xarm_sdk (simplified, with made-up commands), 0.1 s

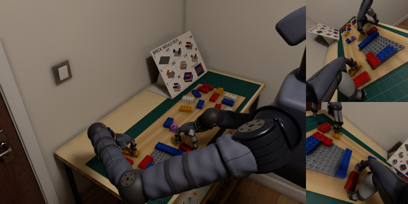R 440 -1 43, 0 0 -100, 100 -5 0, 71, tips 15 4 124, 24 90 125, 6 91 125, -10 40 66, -22 39 60. L 585 228 51, 0 0 -100, -12 99 0, 74, tips 15 -2 124, 23 -91 125, 7 -91 125, -10 -40 66, -22 -40 59. Camera -77 727 852, 58 -60 -55, -73 -68 -4
right.set_servo_cartesian([439.8, -0.7, 42.6, 179.8, 0.2, 87.4])
right.set_gripper_position(631)
right.move_thumb(15.4, 4.1, 124.3)
right.move_index(23.7, 90.2, 125.3)
right.move_middle(6.0, 90.5, 125.0)
right.move_ring(-10.2, 40.1, 66.3)
right.move_little(-21.6, 39.2, 59.8)
left.set_servo_cartesian([584.7, 227.9, 51.2, -179.9, -0.1, -173.1])
left.set_gripper_position(654)
left.move_thumb(15.4, -2.2, 124.3)
left.move_index(23.4, -90.8, 125.0)
left.move_middle(6.8, -91.2, 125.3)
left.move_ring(-9.9, -40.2, 66.0)
left.move_little(-21.9, -39.7, 59.0)

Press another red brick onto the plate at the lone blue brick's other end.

right.set_servo_cartesian([439.0, -1.0, 32.0, 179.8, 0.1, 87.4])
right.set_gripper_position(557)
right.move_thumb(15.4, 8.9, 124.3)
right.move_index(23.7, 85.3, 125.3)
right.move_middle(6.0, 85.6, 125.0)
right.move_ring(-10.3, 40.3, 65.5)
right.move_little(-21.7, 39.5, 59.1)
left.set_servo_cartesian([584.3, 227.9, 51.3, -179.9, -0.1, -173.1])
left.set_gripper_position(651)
left.move_thumb(15.5, -2.0, 124.3)
left.move_index(23.3, -90.7, 125.0)
left.move_middle(6.8, -91.5, 125.3)
left.move_little(-20.9, -38.7, 60.0)
